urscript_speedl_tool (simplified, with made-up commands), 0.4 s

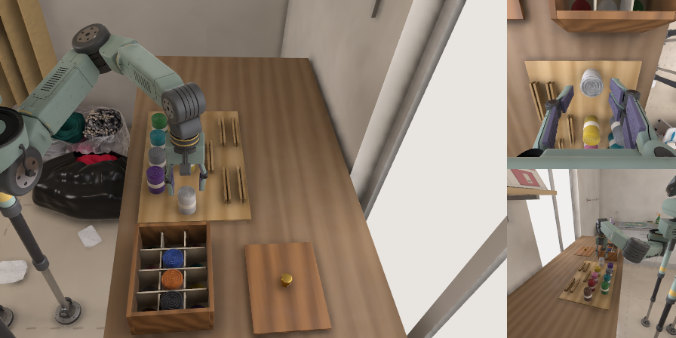R -97 783 691, 0 100 0, -99 0 -11, 60. Base. Camera 887, 6 72 69, 100 -8 0

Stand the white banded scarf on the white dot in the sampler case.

speedl(in_tool([0.000, 0.000, 0.041, 0.01, -0.01, 0.00]), a=5)
rq_move(174)
set_base([0.000, 0.000, 0.000])
